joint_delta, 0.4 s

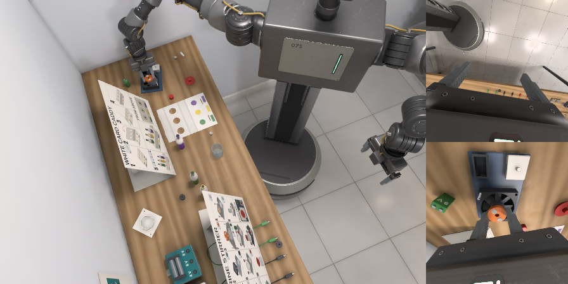R joints 87 121 -128 86 -46 13 21, 54 -716 62, 14 10 -99, -59 81 0, 38. L joints 132 37 -124 134 -63 19 125, 400 259 327, 0 0 -100, 83 55 0, 110. Torso joints 856. Base. Camera 872 -99 1338, -39 -16 -91, -25 97 -6

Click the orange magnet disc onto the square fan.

R529493453483523498500463 L500499500499500500501500 B500500500
